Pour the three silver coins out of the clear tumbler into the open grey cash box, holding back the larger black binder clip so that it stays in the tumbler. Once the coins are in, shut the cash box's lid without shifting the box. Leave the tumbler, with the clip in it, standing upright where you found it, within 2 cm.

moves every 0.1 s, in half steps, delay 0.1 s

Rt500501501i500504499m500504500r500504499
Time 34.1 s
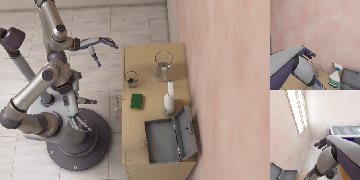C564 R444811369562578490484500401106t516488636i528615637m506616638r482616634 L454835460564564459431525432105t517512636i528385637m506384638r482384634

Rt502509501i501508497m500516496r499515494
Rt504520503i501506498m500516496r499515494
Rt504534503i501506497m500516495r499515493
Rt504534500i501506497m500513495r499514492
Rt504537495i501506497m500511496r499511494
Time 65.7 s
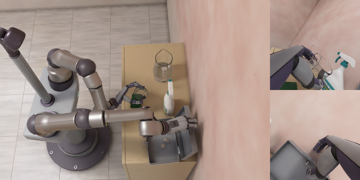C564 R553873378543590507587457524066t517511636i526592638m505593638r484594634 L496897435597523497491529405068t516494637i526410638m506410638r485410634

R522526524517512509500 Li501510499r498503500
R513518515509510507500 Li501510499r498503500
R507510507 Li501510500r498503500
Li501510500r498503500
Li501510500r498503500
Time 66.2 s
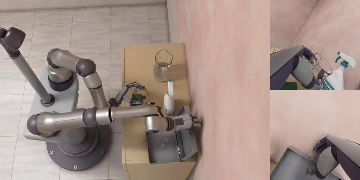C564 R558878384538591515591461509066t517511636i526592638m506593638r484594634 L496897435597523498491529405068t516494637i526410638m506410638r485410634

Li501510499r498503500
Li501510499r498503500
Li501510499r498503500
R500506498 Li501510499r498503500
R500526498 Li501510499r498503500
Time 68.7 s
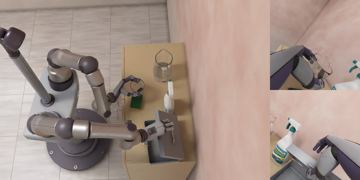C564 R524887381540587529584453527067t517509636i526592638m505593638r484594634 L491900449598517503500517402068t517494637i526410638m505410638r485410633

R478512498503494484500t500501501 L482520548488490499500i502510500r498503500
R476516498505494484500t499502501 L482522546488490499500i502510500r498503500
R474520498504492482500 L480524544488490501500i502510500r498503500
R470524497506490479500 L479526542490488503500i502510499r498503500
R468530497508488475500 L481526540490488503500i502510499r498503500
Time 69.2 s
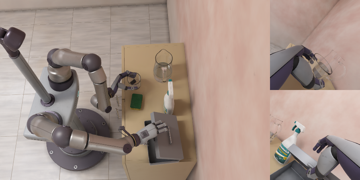C564 R518891380552579534573439530067t516509637i526593638m505593638r484594634 L486907462598518510509506401068t517494637i526409638m506410638r485410633

R465536495510486471500t500502500 L483528536490490503500i502510499r498503500
R465540493511486469500 L484526529492492503500i502510499r498503500
R465544493511484469500 L486524521492492505500i502510499r498503500
R467544495511484469500t500503499 L489522517494494504500i502510500r498503500
R469538495514484473500 L495520508i502510500r498503500
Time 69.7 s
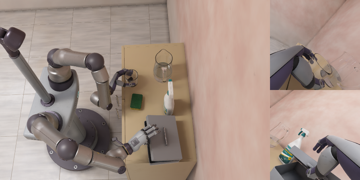C564 R510900379565561546552421532067t517509637i526593638m505593638r484594634 L482914470596521516517499401068t517494637i526409638m506410638r485410634

R469534495512488479500 L498518502500498500500i502510500r498503500
R476530496505492488500 L498516500i502511499r498503500
R482526498502496496500t500503500 L498514500i502511499r498503500
R482520498 L500514500i502511499r498503500
R480514498 L500514500i502510499r498503500
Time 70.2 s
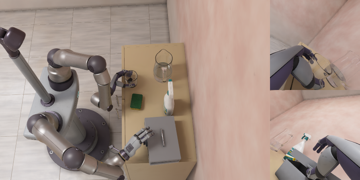C564 R502909378569545556535411529067t516510636i526593638m506593638r484594634 L481919472596522518519498402068t517494637i526409638m506409638r485409634

R478504498 L500512500i502510499r498503500
R472496496t500501500 L500510500i502510499r498503500
R463486495t500499500 Li502510500r498503500
R459472495t500498500 L500504500498500502500i502510500r498503500
R462454497 Lt500479499i502510500r498503500
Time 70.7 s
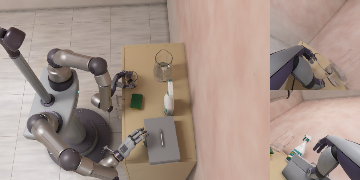C564 R494908377569546556535411529065t517512636i526593638m506593638r484593634 L481921471596521518519498402068t518494637i526409638m505410638r485410634

R468442497 Li502511499r498503499
R474444496 Li502510499r498503499
R482456498 Li502510499r498503500
R492478501 Li502510499r498503500
Li502510500r498503500
